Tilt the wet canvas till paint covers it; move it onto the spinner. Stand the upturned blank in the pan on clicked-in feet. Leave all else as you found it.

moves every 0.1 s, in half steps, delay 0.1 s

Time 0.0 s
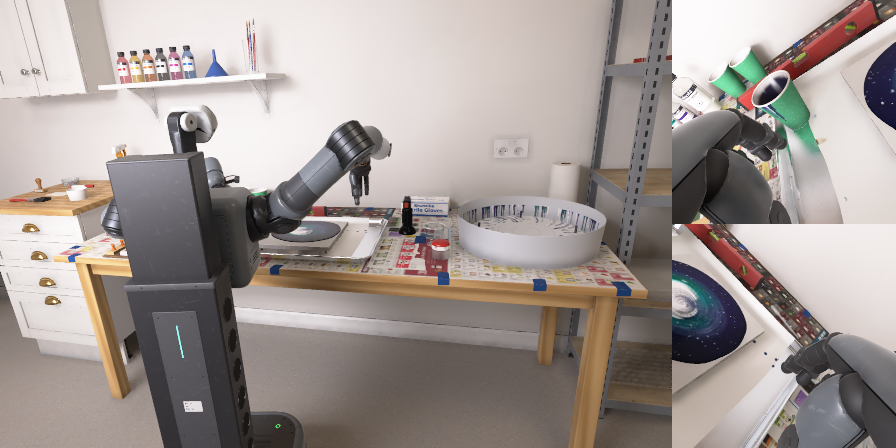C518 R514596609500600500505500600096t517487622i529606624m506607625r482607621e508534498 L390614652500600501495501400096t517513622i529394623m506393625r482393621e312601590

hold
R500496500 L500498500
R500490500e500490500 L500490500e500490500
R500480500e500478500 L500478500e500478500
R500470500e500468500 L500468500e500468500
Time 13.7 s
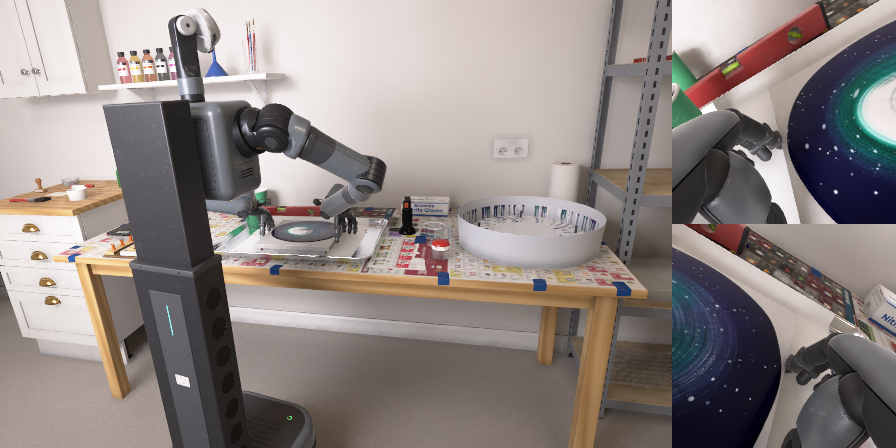C518 R498645648489599503539501592096t512487621i529606623m506607625r482607621e520563543 L419644670511599497486499401096t512513621i529394623m506393625r482393621e330577610

R468498507t513499500 L527496489t513501501
R468490507t514499500 L527486489t514501500
R468476507t514499500 L529472490t515501500
R467452509t515498500 L529452490499506494500
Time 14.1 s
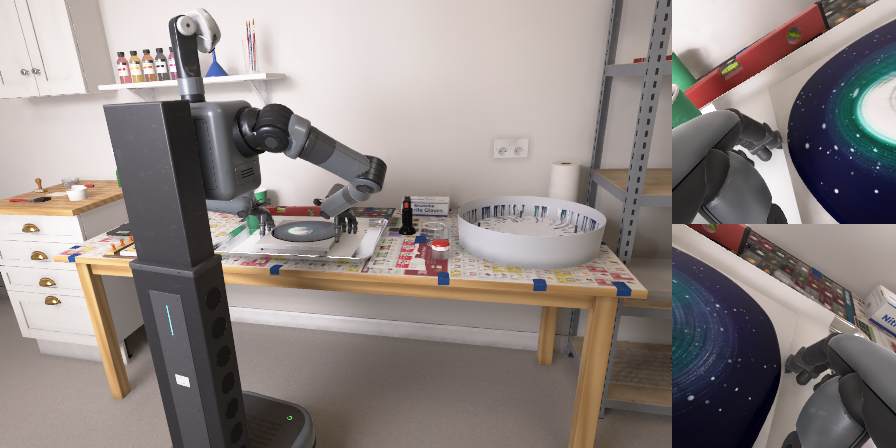C518 R498644647489599503538502592096t513488621i529607623m506607625r482607621e520562543 L419644670511599497485499401096t513512622i529394623m506393625r482393621e329577610

R465434508t515499500i500499500 L526432488t516501500
R461422507t516500500 L522420489499506494500
R456416503502498504500 L521414494499508494500t516501500
R449410499502502504500t517501501 L518410497499510494500t517501500
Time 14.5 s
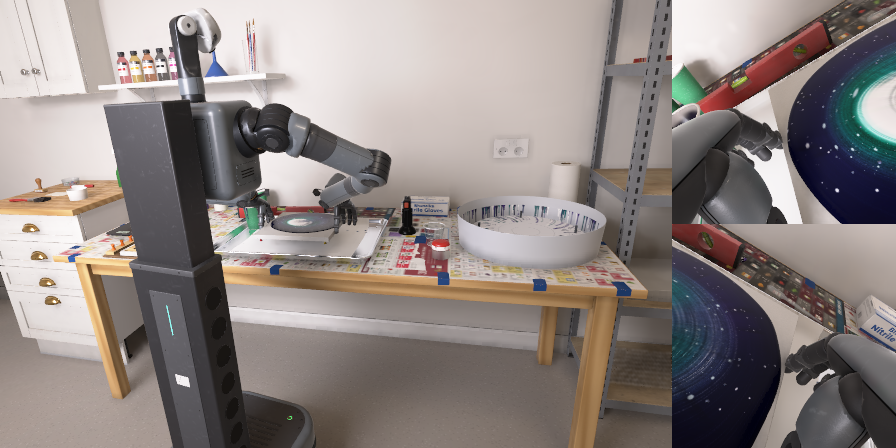C518 R498633647489599503538502592096t514488621i529606623m506607625r482607621e524557542 L419632670511599497484499401096t514512621i529394623m506393625r482393621e327574612

R447408495502504504500t517502501 L514410499498512493500i500501500
R445408494502504504500t518503501 L513408500498514493500
R446410497503504505500t518503501i500498501 L513406500498514496500t518502499
R449422496501504508500 L514412496497512500500
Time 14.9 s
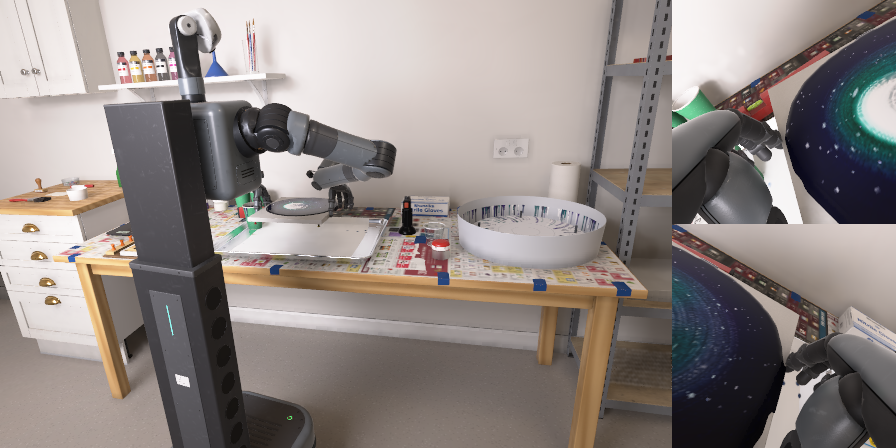C518 R494615645490599503543501590096t515489622i529607623m506607625r482607621e527550540 L417615673512599496478499402096t515512622i529394623m506393625r482393621e322567615

R453440495499504514500t518501500i500497501 L518422494496512505500t517501499
R459472500499500523500i500497501 L519432490494508513500t517500500i500502501
R461496504499498530500i500496501 L522438489492506522500t518498500
R462510505498498534500 L526446488491504526500t518498501
